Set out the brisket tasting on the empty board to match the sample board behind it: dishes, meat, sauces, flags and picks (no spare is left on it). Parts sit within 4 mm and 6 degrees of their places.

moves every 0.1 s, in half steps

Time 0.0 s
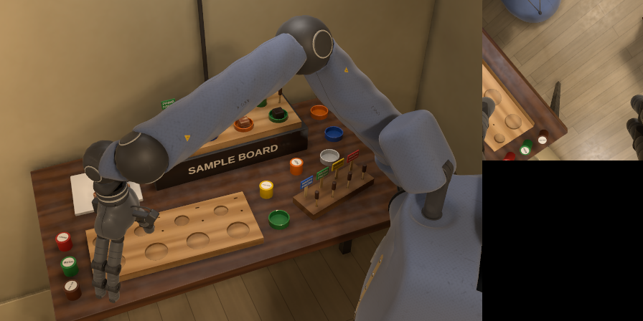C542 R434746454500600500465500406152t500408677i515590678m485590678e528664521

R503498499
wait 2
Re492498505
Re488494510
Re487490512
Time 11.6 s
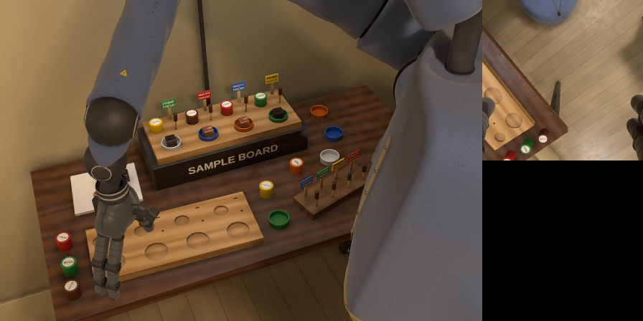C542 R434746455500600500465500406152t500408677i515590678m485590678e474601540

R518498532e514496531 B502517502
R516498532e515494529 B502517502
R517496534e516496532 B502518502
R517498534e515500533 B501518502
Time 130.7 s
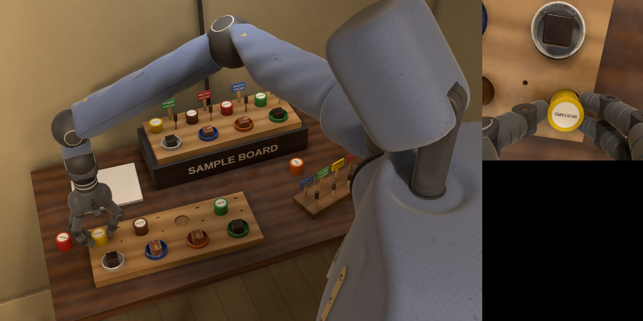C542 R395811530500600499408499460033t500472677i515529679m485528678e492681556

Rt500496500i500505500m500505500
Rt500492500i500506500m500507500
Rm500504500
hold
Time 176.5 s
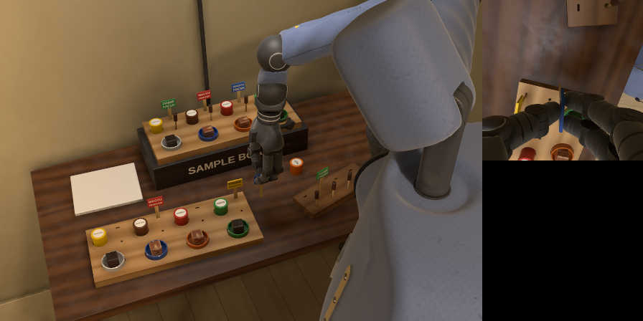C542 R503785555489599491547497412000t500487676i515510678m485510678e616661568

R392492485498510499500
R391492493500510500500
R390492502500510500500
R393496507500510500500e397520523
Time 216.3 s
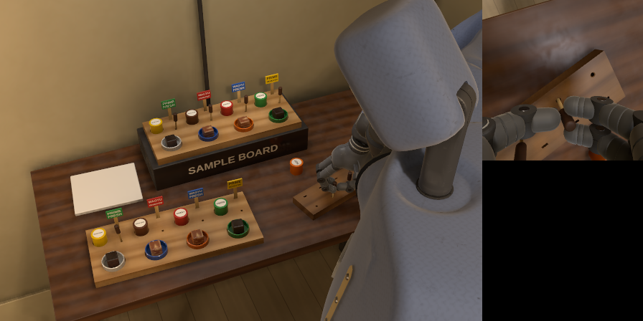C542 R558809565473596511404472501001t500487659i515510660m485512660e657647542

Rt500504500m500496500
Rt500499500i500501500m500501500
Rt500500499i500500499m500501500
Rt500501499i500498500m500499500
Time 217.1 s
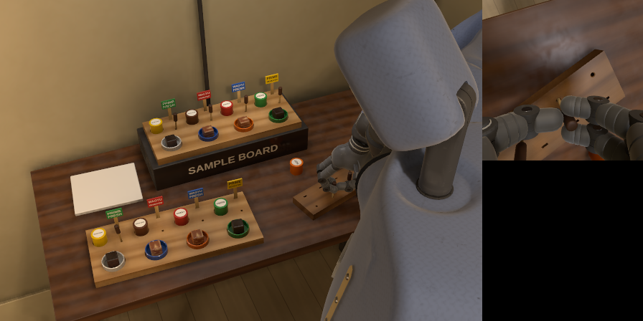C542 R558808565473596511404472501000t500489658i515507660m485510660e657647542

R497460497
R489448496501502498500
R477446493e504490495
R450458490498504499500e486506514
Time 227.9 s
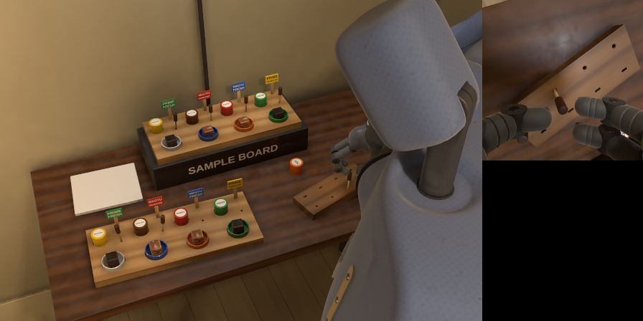C542 R571803575473596511404473502022t500477658i515522660m485522660e663640535

R499534497
R499526497
R499514497
R499502497
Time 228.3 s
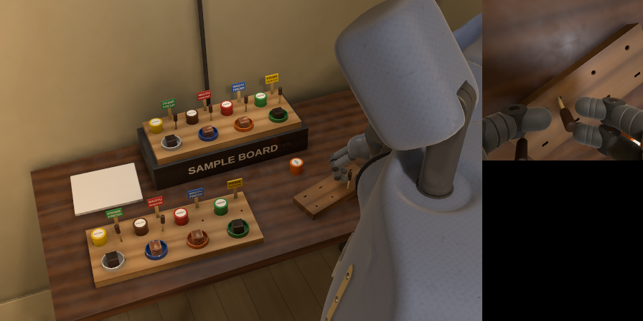C542 R571809575473596512404473501022t500477658i515522660m485522660e660642538

hold
Rt500504500i500496500m500496500
Ri500495500m500495500
Rt500504500i500495500m500495500
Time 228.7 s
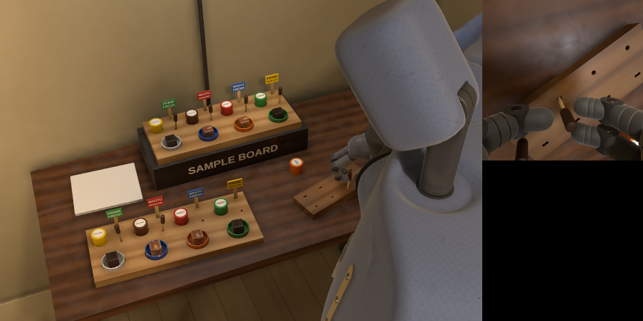C542 R571809575473596512404473501017t500480658i515519660m485519660e660642538

Rt500503500i500495500m500495500
Rt500503500i500495500m500495500
Rt500503500i500495500m500495500
Rt500503500i500495500m500495500
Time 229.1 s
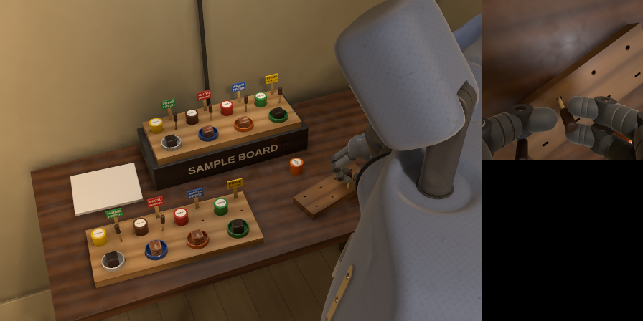C542 R571809575473596512404473501007t500483658i515513660m485513660e660642538

Rt500504500i500495500m500495500
Rt500504500i500495500m500495500
Rt500504500i500496500m500496500
Rt500499500i500499500m500499500
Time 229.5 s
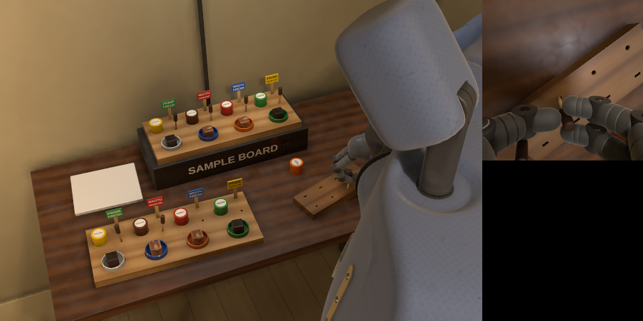C542 R571809575473596512404473501000t500487659i515508660m485508660e660642538

Rt500499499i500500499m500500499
hold
Rt500502499i500499499m500499499
Rt500502500
hold
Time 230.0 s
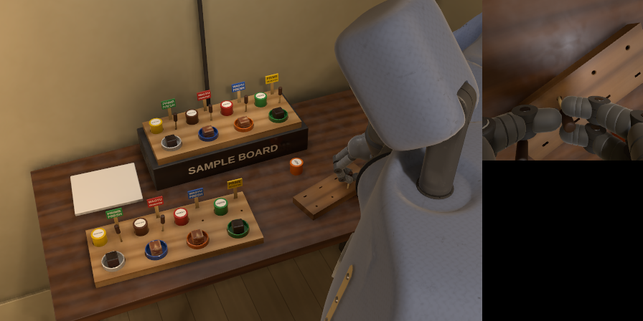C542 R571809575473596512404473501000t500487658i515508660m485508659e660642538

Rm500499500
R499494497
R499476497e507498492
R497456497i500499500e515490482
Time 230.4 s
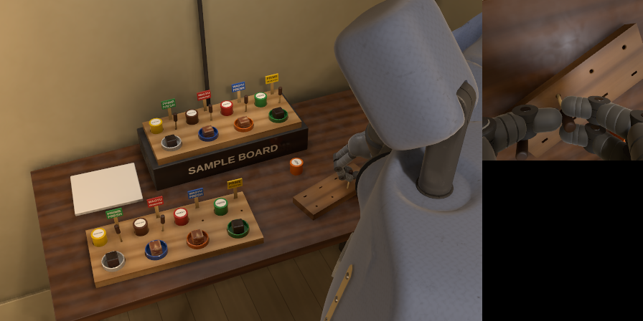C542 R571806575473596512404473501000t500488658i515508660m485508660e661642537

R487446495500502500500
R471446491
R439456486499502497500
R413468480
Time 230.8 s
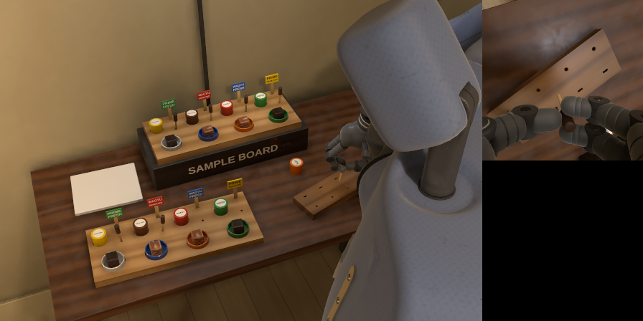C542 R562796572474596512404473503000t500488658i515507660m485507660e662638535

R394478475499502497500e452528553
R390482474e447536555
R388484473498502499500e436534562
R389486471498502499500e427538563
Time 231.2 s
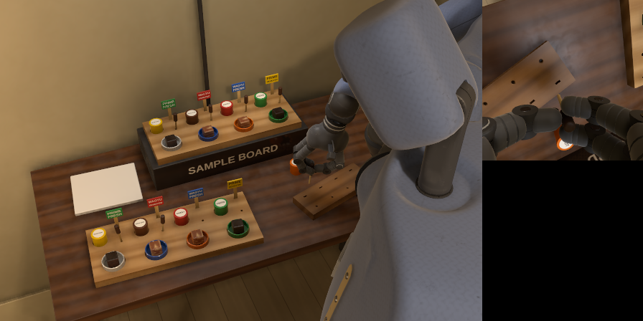C542 R538792567475596511403474505000t500488658i515507660m485507660e650644547

R387486471e419542563
R389490471501502498500e415544562
R386488472e411540561
R389490471498502499500e406542557
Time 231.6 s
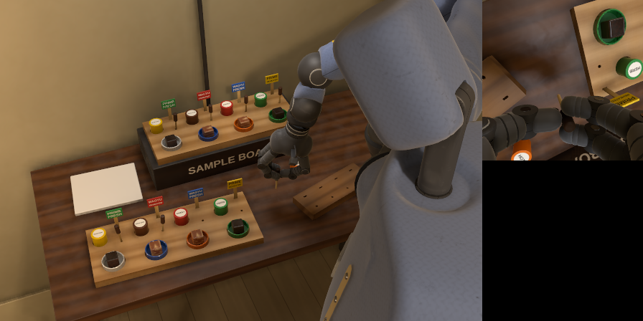C542 R514791560476596511403475506000t500488658i515507660m485507660e632653560

R389490471498502499500e401540553
R390492469e399544548
R389492471501502498500
R389496471501504498500
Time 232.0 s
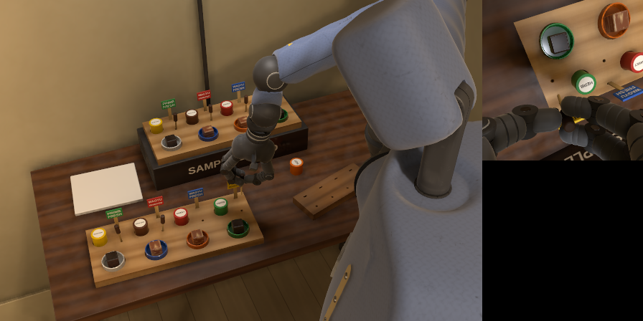C542 R490790554477597511403476508000t500488658i515507660m485507660e609662570

R393506473
R395514471500502500500
R408530472
R425542478500502500500
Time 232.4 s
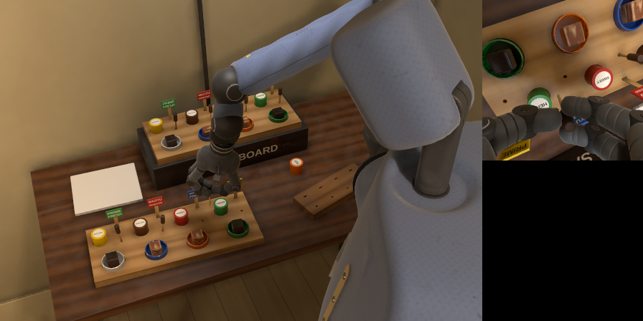C542 R469795549478597511403477509000t500488658i515507660m485507660e584671576

R456544488500502500500
R481536493500502500500
R497520497
hold
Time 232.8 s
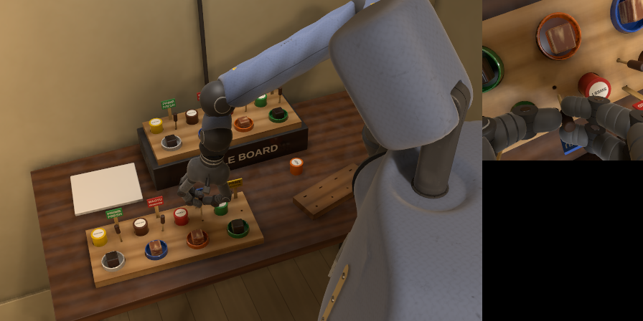C542 R464802548479597511403478511000t500488658i515507660m485507660e575675577

hold
R501496496
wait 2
R503496497
hold
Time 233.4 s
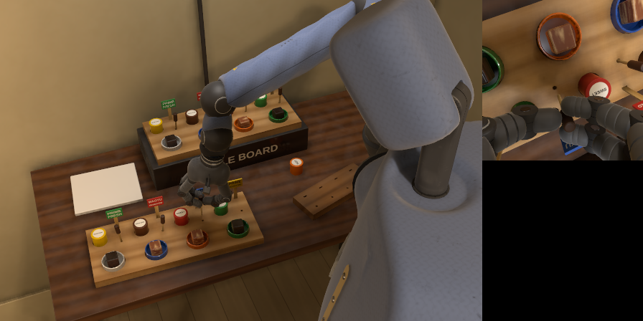C542 R464802548479597511403477510000t500488658i515507660m485507660e575675577

R503496497
hold
hold
hold
R501498492500502496500
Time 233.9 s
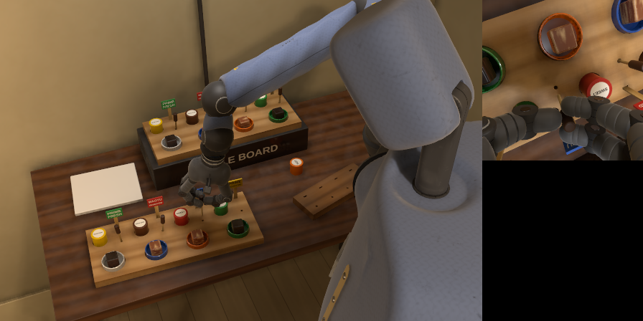C542 R465802548478597511403477510000t500488658i515507660m485507660e576675577

R500500487501502492500
R498502489501502492500
R499504491
R500512494
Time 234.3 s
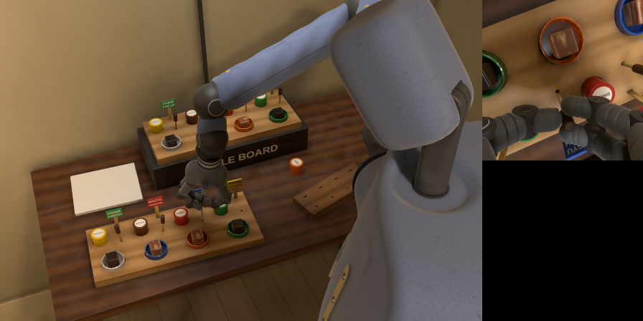C542 R464803546483598511402482512000t500488658i515507660m485507660e571677577

R504520495e494504500
R503524497e494504500
R501520498e496504500
R501512498
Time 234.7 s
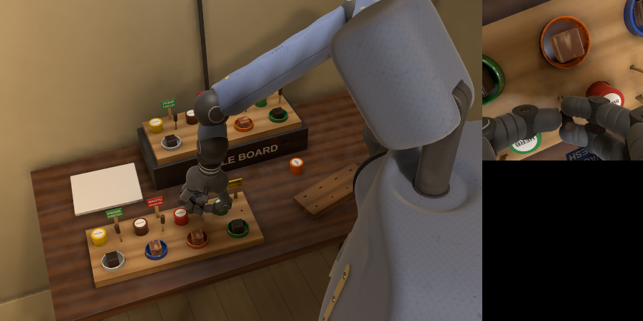C542 R465809546483598511402482512000t500488658i515507660m485507660e569678577

hold
hold
hold
hold
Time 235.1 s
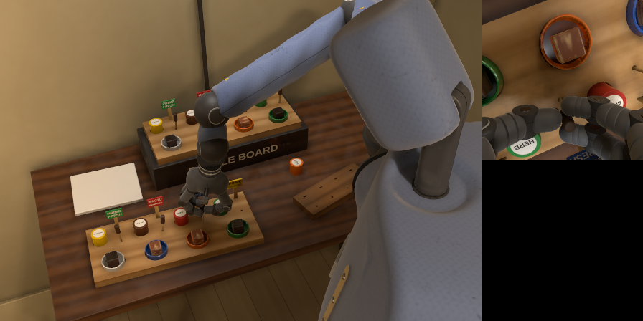C542 R465809546483598511402482512000t500488658i515507660m485507660e569678577

R501498498t500498500i500503500m500503500
R500500500t500493501i500509501m500509501
R500500500t500490500i500513500m500513500
R502500501i500512500m500512500
